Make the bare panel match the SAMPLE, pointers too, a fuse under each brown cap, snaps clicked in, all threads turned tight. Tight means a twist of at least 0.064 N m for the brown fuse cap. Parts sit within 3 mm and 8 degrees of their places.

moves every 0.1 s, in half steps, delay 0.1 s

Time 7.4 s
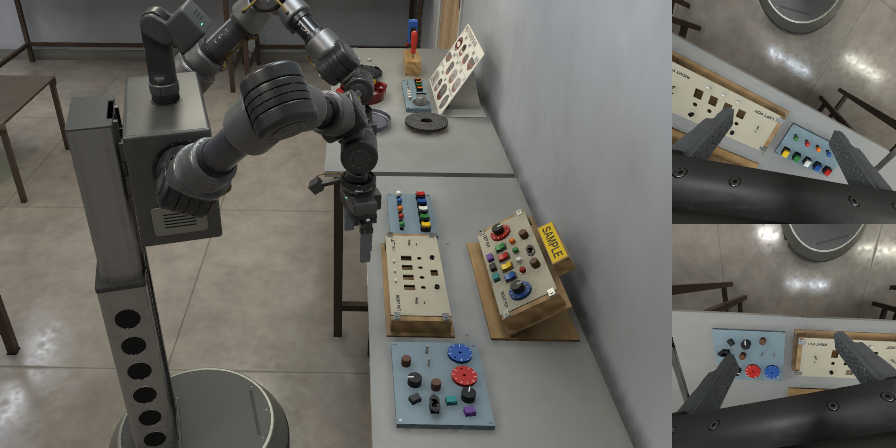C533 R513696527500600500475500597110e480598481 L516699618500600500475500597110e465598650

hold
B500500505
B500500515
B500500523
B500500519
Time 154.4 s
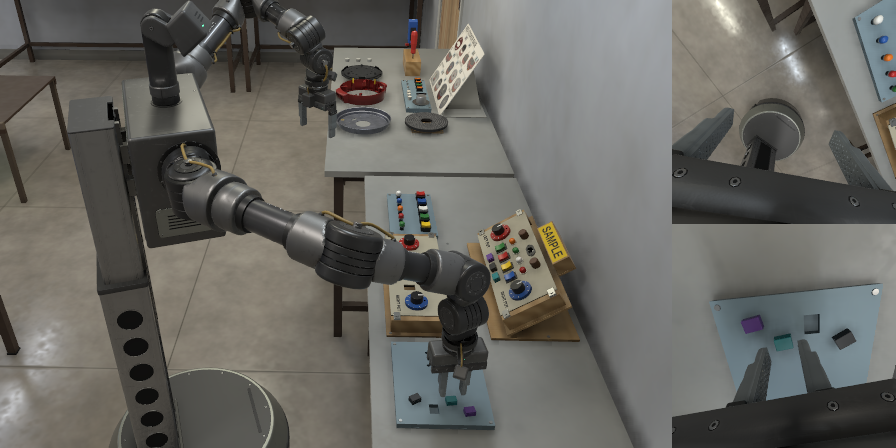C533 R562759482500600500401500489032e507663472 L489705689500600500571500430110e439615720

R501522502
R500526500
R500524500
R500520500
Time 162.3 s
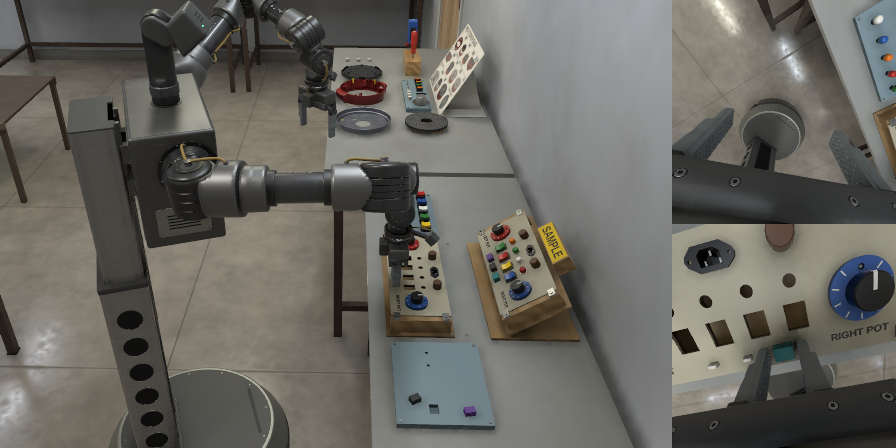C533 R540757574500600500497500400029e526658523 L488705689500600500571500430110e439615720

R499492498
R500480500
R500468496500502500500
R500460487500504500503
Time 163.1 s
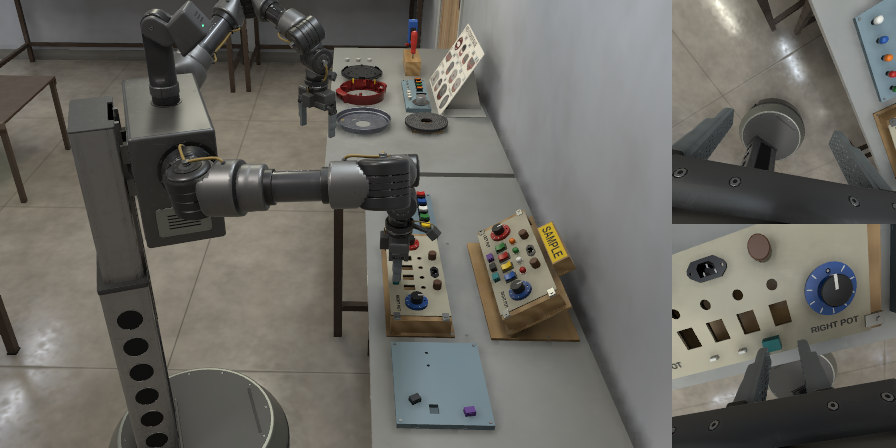C533 R540750569500600500491500400032e525654516 L488706689500600500571500430110e439615720

R505502368500544500500e470500383
R506500359500546500500e460500380
R507500357500550500500e452502381
R507500357500550500500e446506388
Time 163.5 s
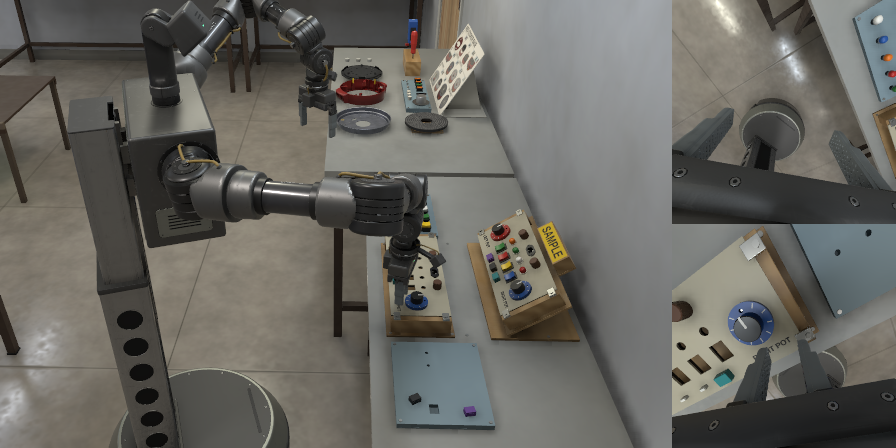C533 R541750544500600500463500407032e519654494 L489705689500600500571500430110e439615720

R506500355500550500500e440504394
R505500353500548500500
R507500357500548500500
R506500361500548500500
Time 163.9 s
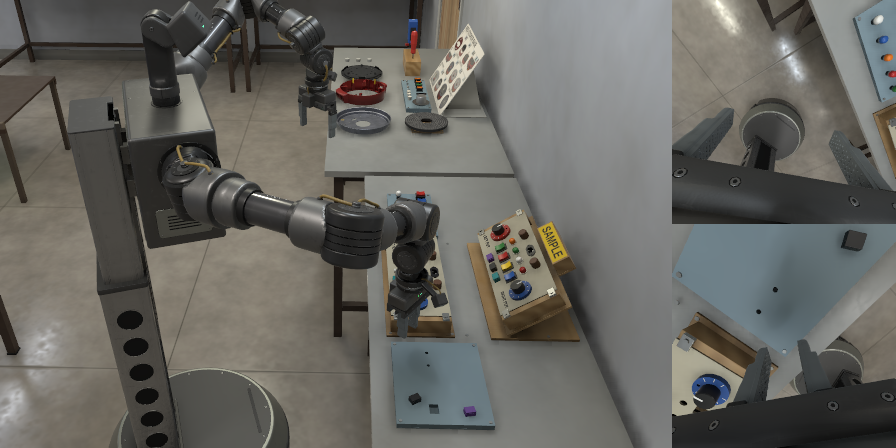C533 R542750516500600500434501425032e507655472 L488706689500600500571500430110e438615720

R505504376498542501500
R504510396498536501500
R504524424498526501500
R503540452500516500500
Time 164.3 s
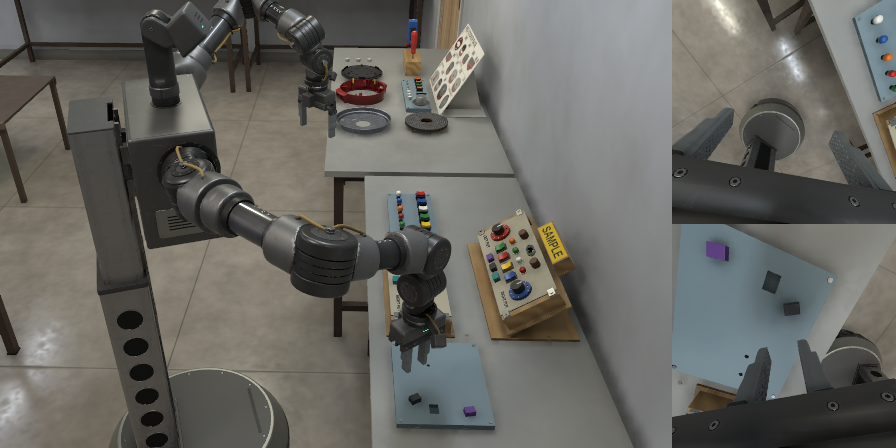C533 R543751491500600500415500447032e496658460 L488705689500600500571500430110e438615720

R501542474500508500500
R500534489
R499520498
hold
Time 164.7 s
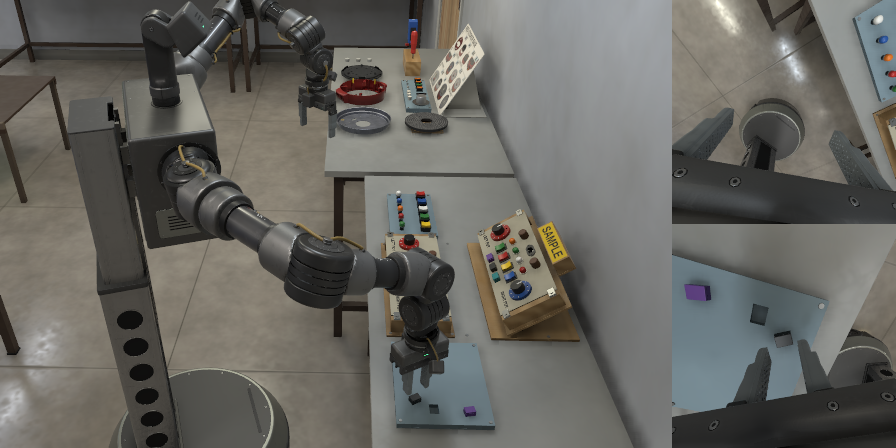C533 R544758484500600500411500454032e495662459 L489705689500600500571500430110e438615720

R501500502
hold
hold
hold
R500500500
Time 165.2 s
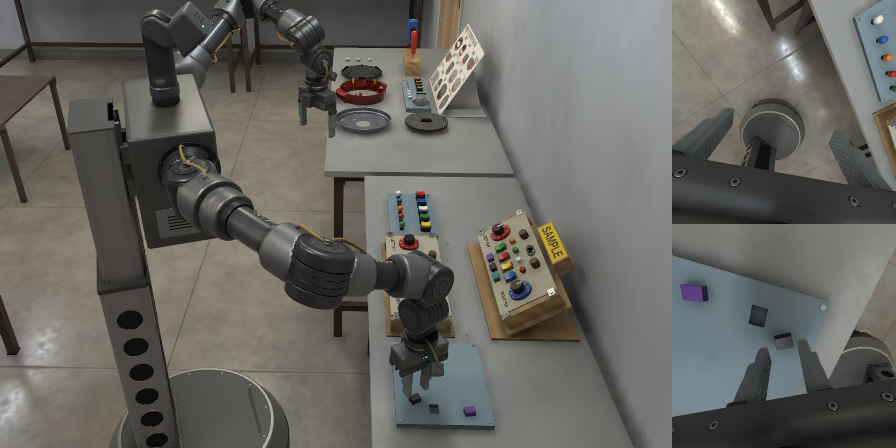C533 R543759484500600500411500454032e495662459 L489705689500600500571500430110e438615720

R500502500e503492501
R500508500
R500514500
R498524501
R500526500
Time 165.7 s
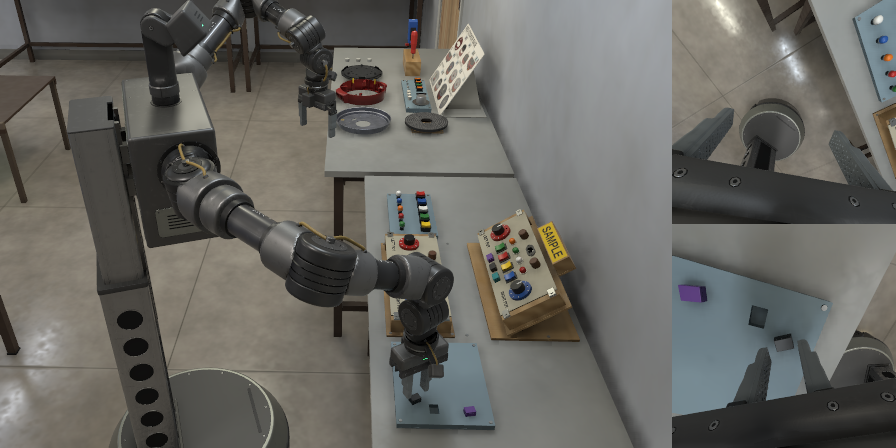C533 R543760484500600500411500454032e496662459 L488705689500600500571500430110e439615720

R500524500
R500518500
R500512500
hold
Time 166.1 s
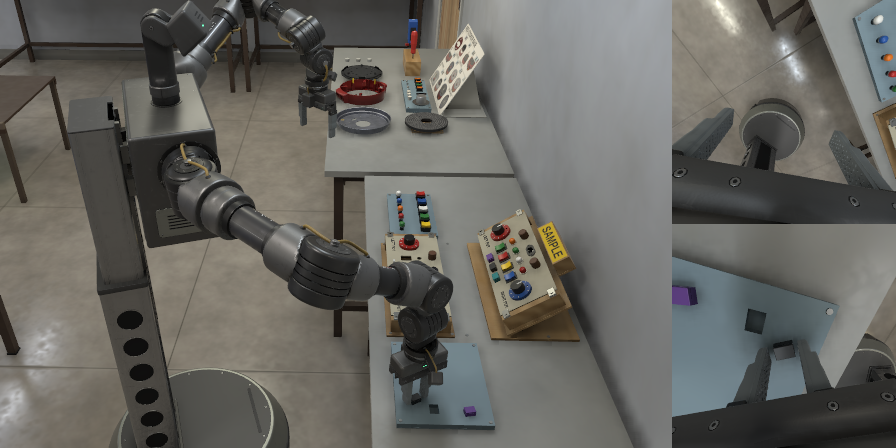C533 R544765484500600500411500454032e497664460 L489705689500600500571500430110e439615720

hold
hold
R500500500500500500468
hold
hold
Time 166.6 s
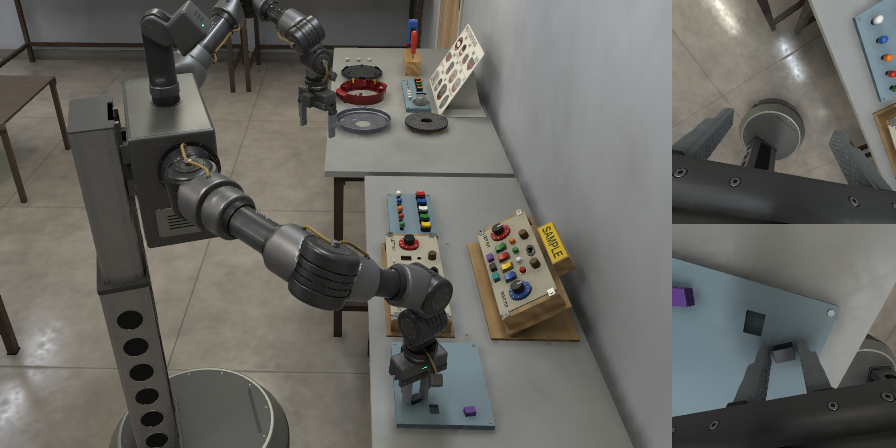C533 R544766484500600500411500454031e497664460 L488705689500600500571500430110e439615720

hold
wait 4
R498490501
R498476501
R500452504
